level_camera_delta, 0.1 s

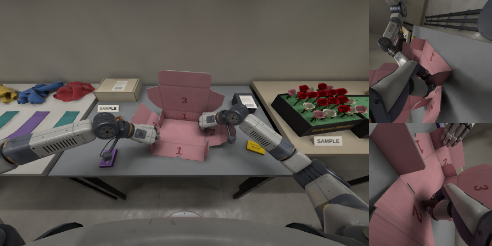R 112 542 431, 5 89 46, -100 3 4, 0, tips 16 39 124, 21 51 126, 4 50 124, -12 47 122, -28 49 109. L -149 506 328, 7 86 51, -97 -5 22, 0, tips 16 -40 124, 22 -53 126, 4 -52 125, -13 -49 122, -28 -50 109. Base. Head 0 50. Camera 563, 0 76 65, 100 0 0

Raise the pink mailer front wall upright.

R504521497497500498501t506540476i497476488m501492495r501496498l500500500 L502499508480500503500t505462478i497526487m501511494r502506497l500500500 B500500500 E499500
